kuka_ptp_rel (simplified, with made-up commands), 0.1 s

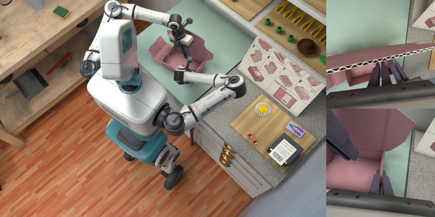R joints 93 26 -117 126 -141 80 -68, 459 -89 37, 62 0 -79, 0 -100 0, 8. L joints 105 18 -107 89 -68 65 -116, 474 -11 120, -1 -26 -96, 0 -96 26, 6. Torso joints 396. Base. Camera -258 -545 1530, 26 30 -92, 58 -81 -10

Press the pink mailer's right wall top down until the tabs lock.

R: GRIP(0.5)
L: PTP_REL {A1 -0.77, A2 -3.54, A3 0.48, A4 -2.94, A5 -0.11, A6 0.06, A7 0.83}
L: GRIP(0.1)
